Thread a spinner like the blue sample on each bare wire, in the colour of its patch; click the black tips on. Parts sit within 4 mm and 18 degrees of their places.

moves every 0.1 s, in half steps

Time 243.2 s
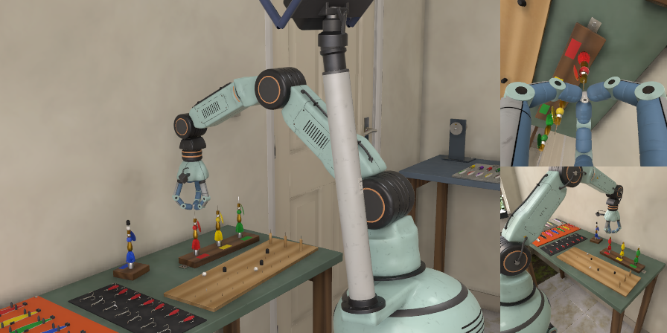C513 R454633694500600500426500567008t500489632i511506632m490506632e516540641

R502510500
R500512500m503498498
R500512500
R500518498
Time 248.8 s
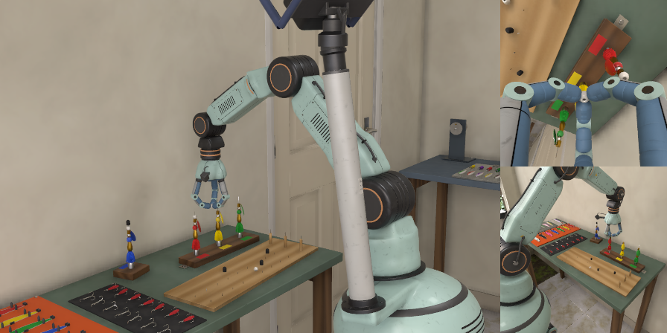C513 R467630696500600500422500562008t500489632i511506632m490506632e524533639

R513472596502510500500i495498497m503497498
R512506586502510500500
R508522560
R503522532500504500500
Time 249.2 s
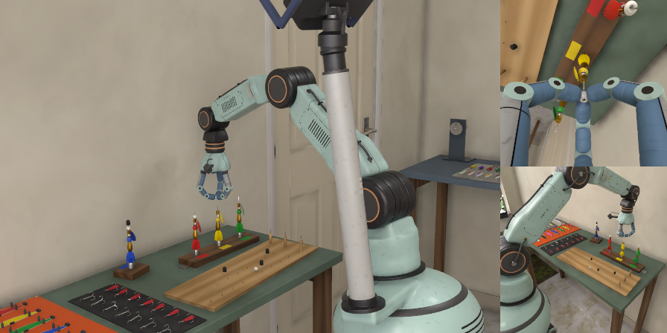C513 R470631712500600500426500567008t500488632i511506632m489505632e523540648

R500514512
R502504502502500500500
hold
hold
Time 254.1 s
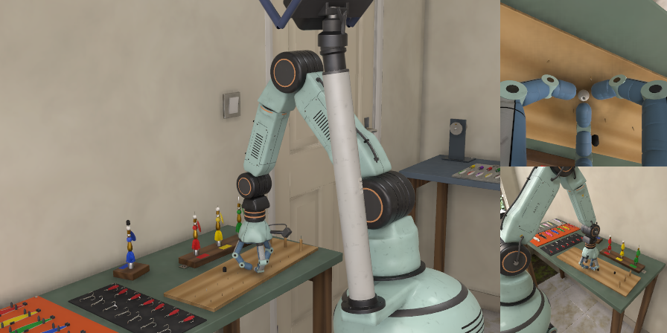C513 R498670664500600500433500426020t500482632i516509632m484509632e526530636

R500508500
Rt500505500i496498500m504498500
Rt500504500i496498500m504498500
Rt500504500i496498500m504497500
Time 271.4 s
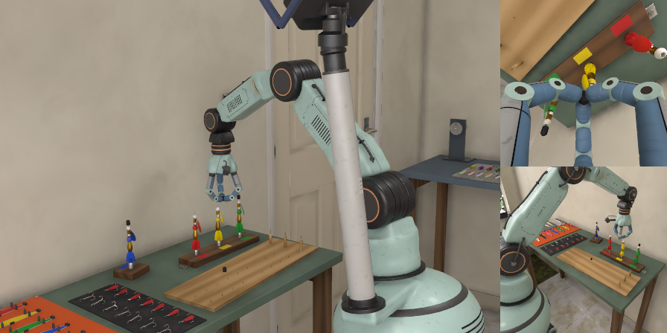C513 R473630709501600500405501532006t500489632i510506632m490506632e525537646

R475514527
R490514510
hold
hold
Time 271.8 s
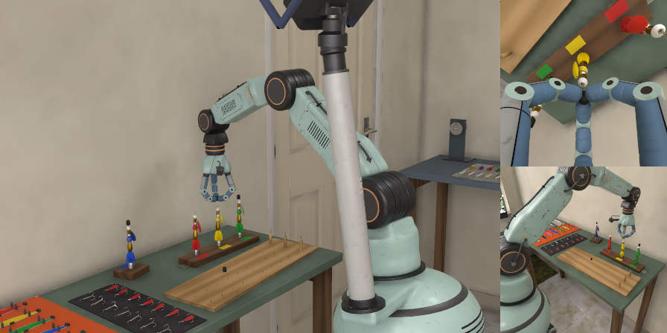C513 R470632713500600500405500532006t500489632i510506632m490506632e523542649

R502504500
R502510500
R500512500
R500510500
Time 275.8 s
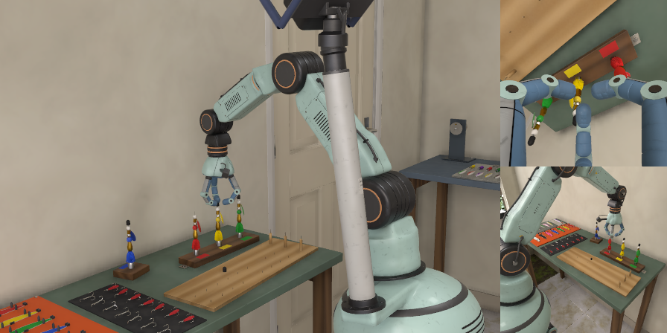C513 R472632693500600501402499521020t500482632i516509633m484509632e527530638

R513570398498484498500
R511576402498484498500
R512580408500486500500
R512586414500488500500
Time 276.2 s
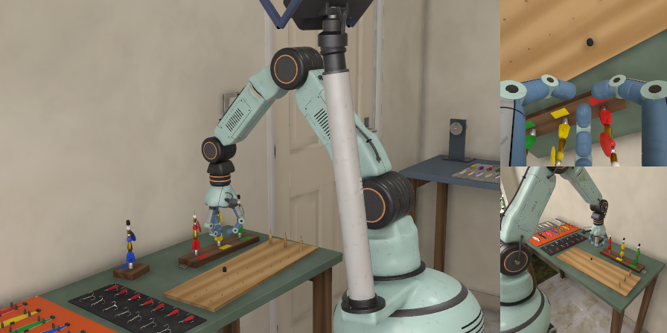C513 R475649672500600501400500510020t500482632i516509633m484509632e526527631

R508586436498490500500
R505580464498494500500
R502558486
R500532496
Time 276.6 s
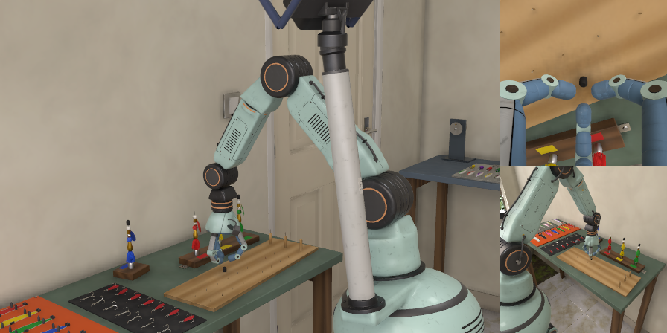C513 R475664664500600500400500506020t500482632i516509633m484509632e520532633

R500514500
hold
hold
R500506500
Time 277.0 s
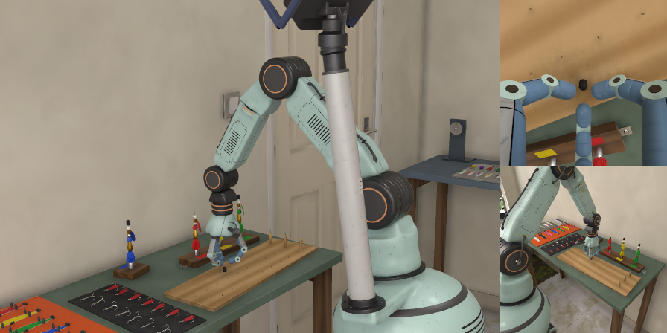C513 R475665664500600500400500506020t500482632i516509633m484509632e519533633

R500516500
R500524500
R500524500
R500518500
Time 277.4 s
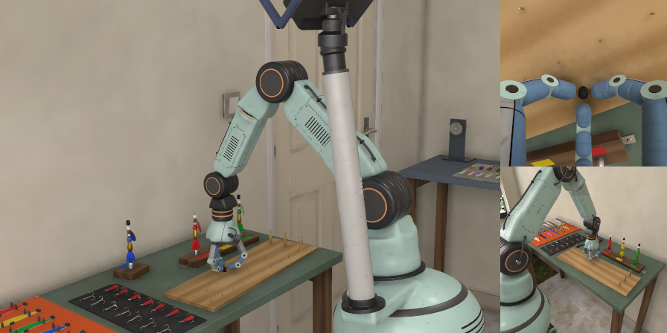C513 R476670664500600500400500506020t500482632i516509633m484509632e517535635

R500514500t500505500i496497500m504498500
hold
R500504500t500505500i496497500
Rt500504500i495498500m504498500
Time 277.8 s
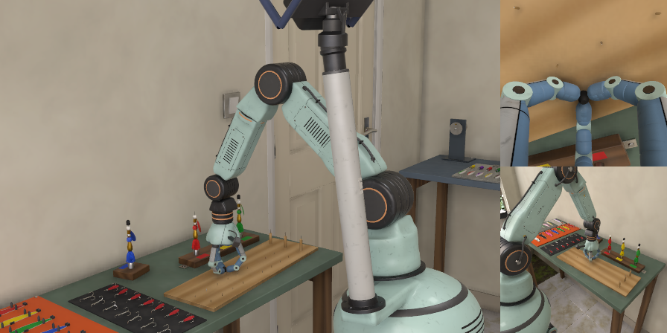C513 R476671664500600500400500506011t500487632i512506633m488507632e516537635

Rt500504501i495498500m504498501
Rt500504500i498499500m504498500
Rt500501499i498499498m502499498
R502500500t500502496i495497495m504497495
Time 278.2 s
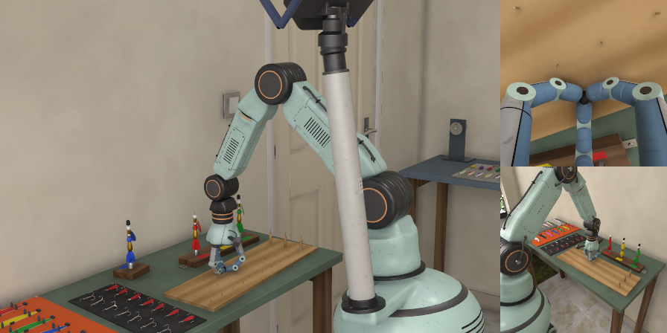C513 R476671664500600500400500506007t500489633i510506633m489507633e516536635

R500494500t500503496i493496494m506496494
R500482500i494497496m505497496
R500454500t500503498
R498426502
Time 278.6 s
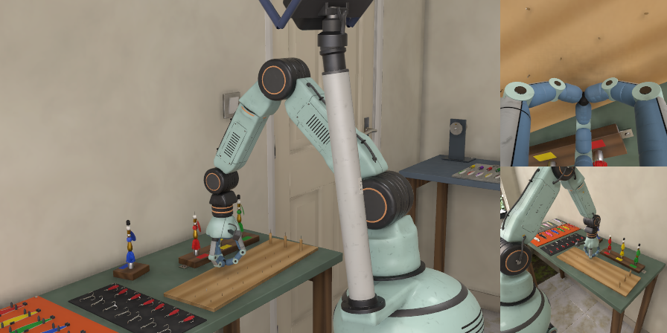C513 R476664664500600500400500506006t500489631i509505632m489506631e518534634

R490406512
R479402529
R463404547
R452412561
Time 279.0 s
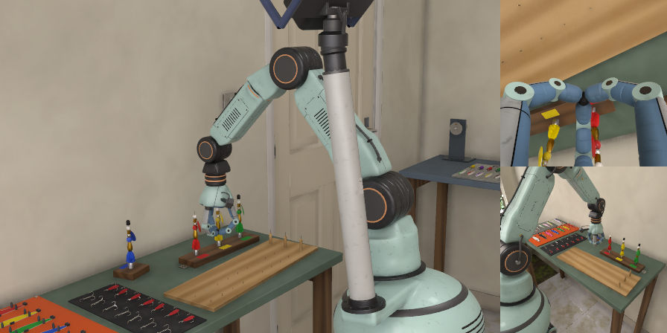C513 R470643672500600500400500506006t500489631i509505632m489506631e525527630

R444422572
R442434578
R440456580
R444480574
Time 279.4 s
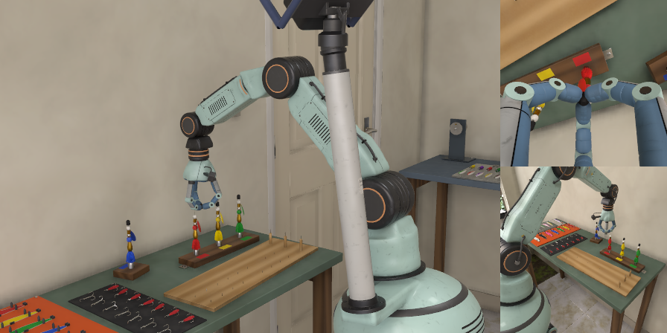C513 R458630688500600500400500506006t500489631i509505632m489506631e521533636

R461504551
R479516527
R492512508
R498504502
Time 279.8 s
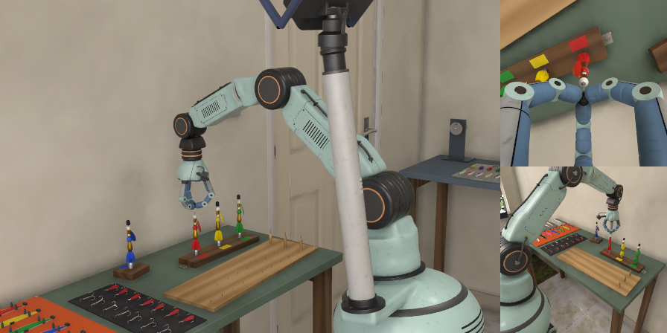C513 R454632693500600500400500506006t500489631i509505632m489506631e516540640

R500502500
hold
R500502500
R500504500
R500508498
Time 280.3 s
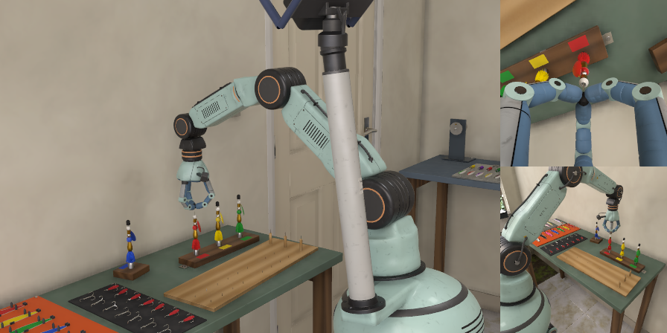C513 R454633693500600500400500506006t500489631i509505632m489506631e516540641

R500510498
R500512500
R500512500
R500510500i496497497
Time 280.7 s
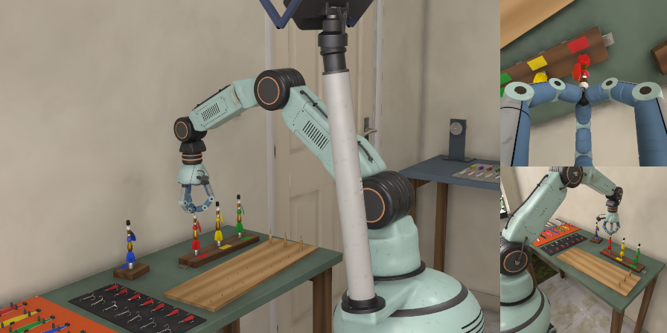C513 R454635693500600500400500506006t500489631i509505632m489506631e516541641

hold
hold
hold
R500504500t500507496i491494493m509495494
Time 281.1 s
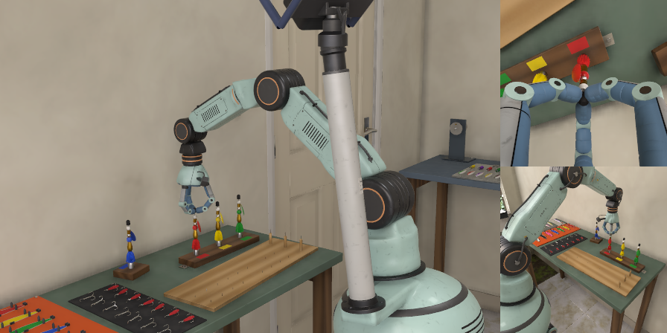C513 R454636693500600500400500506006t500489631i510505632m489506631e516541641

R500508500t500511492i485491487m515492488
R500512500t500512491i483490486m516491487
R500514500
R500518500t500511493i484493488
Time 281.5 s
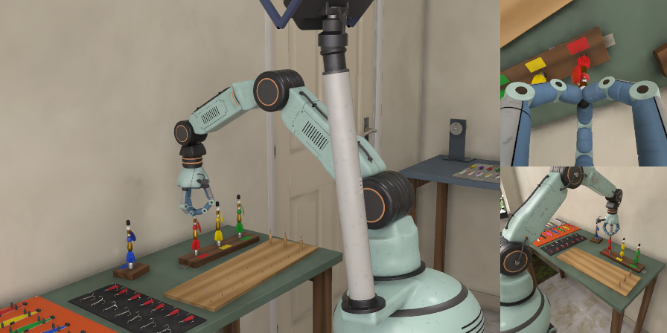C513 R454638693500600500400500506003t500491630i509501630m491507630e515541641

R500522500i484495488
R500520500m513489490
R500516500i484497490
R500508500
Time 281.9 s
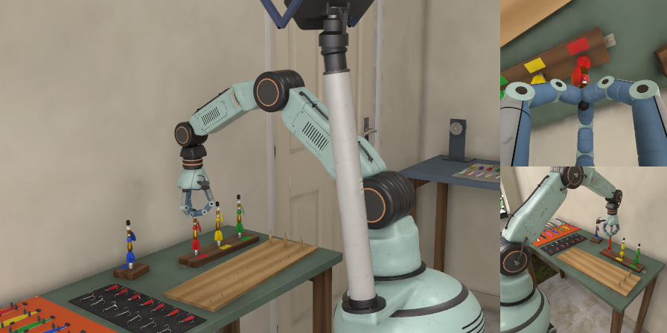C513 R454638693500600501400500506003t500491629i509500628m492507629e515542641

R500500500
R500496500i484498491m512487490
R500492500
R500492500t500511492i483497489m513487488
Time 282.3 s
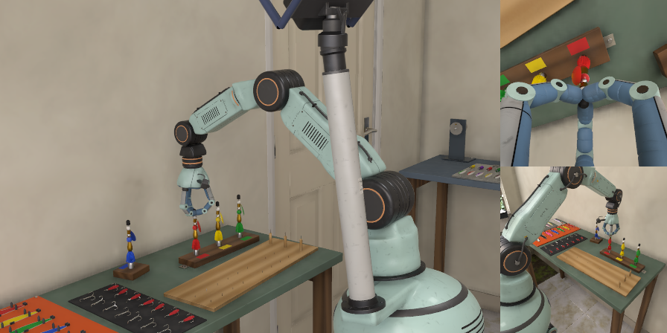C513 R454637693500600500400500506003t500491631i509502631m491507631e515541641

hold
hold
R500498500t500506496i491498494m508493494
R500502500t500501500i500499500m501500500
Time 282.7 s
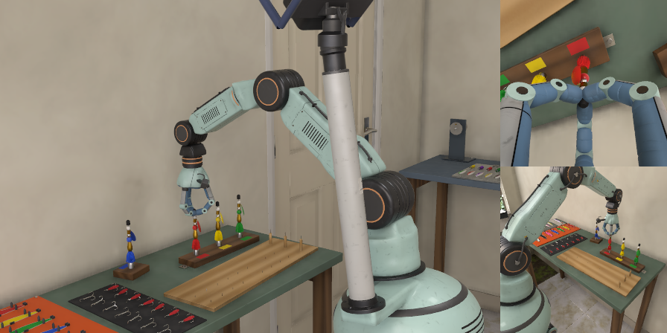C513 R454637693500600500400500506004t500490631i509502631m490507631e515541641

Rt500498500i502501500m499501500
Rt500496500i503502500m497502500
Rt500493500i506505500m494502500
R500502500t500493501i506506501m493502501
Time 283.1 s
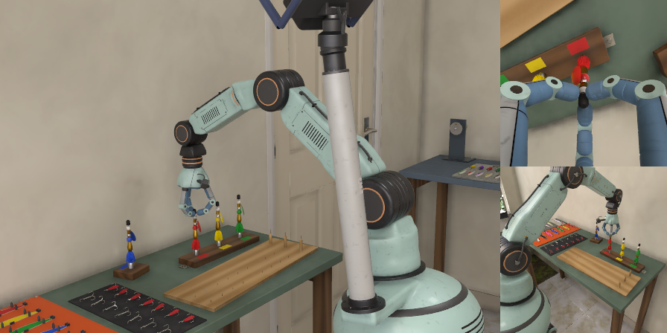C513 R454638693500600500400500506015t500484632i514505631m486509631e515541641

Ri504505501m497500501
R500496500
R500486500t500498500i502502500m499500500
R504464500500498500500t500486501i512507501m488507501
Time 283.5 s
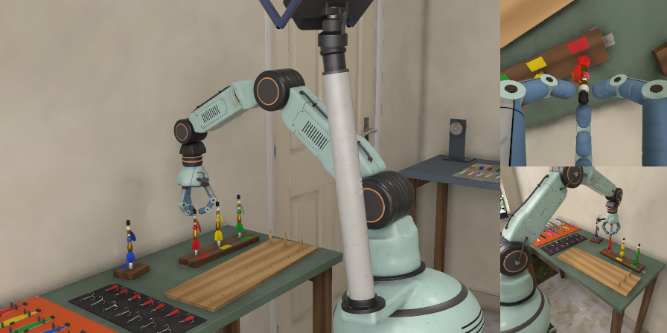C513 R454636693500600500400500506022t500481633i517509632m484509632e516541641

R512438500500496500500t500483507i522513515m478513515
R536424495500488500500t500478513i520512514m480512514
R564424490500478500500t500486511m487507509
R592444488500470500500
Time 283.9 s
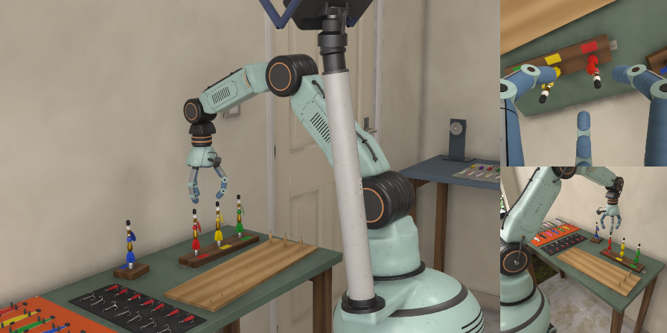C513 R464620692500600501400500494072t500456646i539522646m462522646e523532637

R610468487500466500500t500497502
R608488487498466500500t500499500
R596496487498468498500t500499500
R568500492500476498500
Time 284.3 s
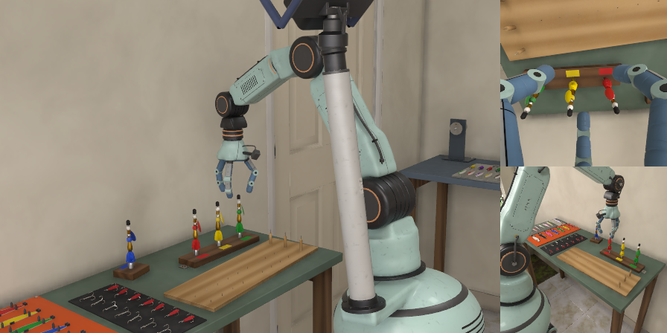C513 R486617689499600500405499470074t500455647i539523646m461522646e537520629

R540500495500486498500
R516500498
R504502500
hold
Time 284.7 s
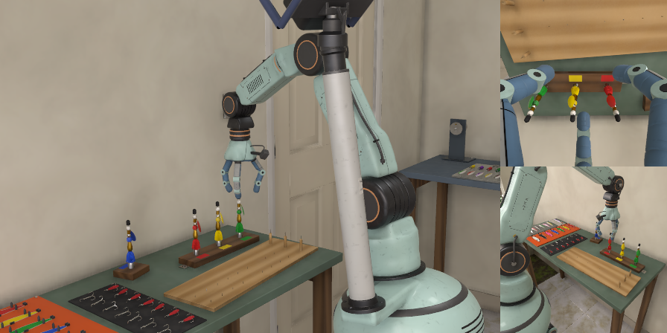C513 R489617689500600500406500466074t500455647i539523646m461522646e540519628

R500500500500500500500
hold
hold
hold
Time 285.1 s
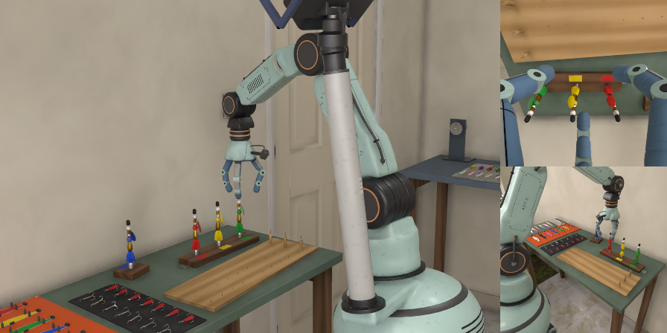C513 R489617689500600500406500466074t500455647i539523646m461522646e540519628

hold
hold
hold
hold
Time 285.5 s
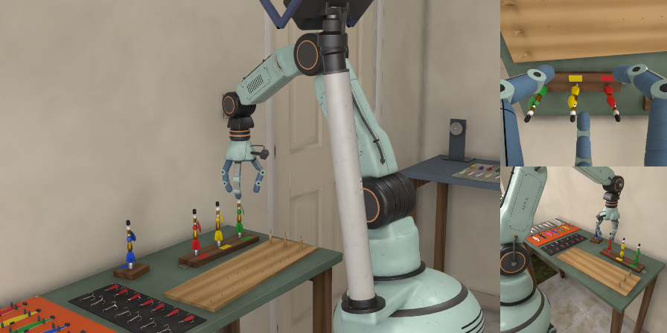C513 R489617689500600500406500466074t500455647i539523646m461522646e540519628

hold
hold
hold
hold
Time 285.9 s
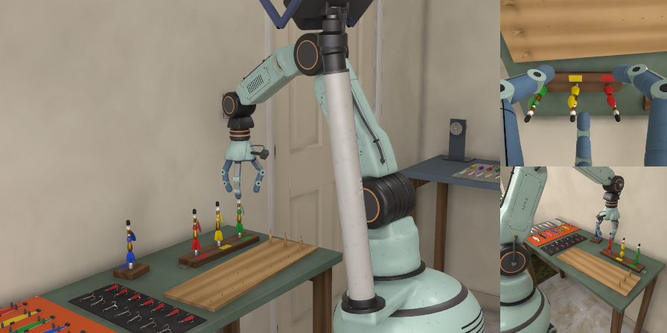C513 R489617689500600500406500466074t500455647i539523646m461522646e540519628

done
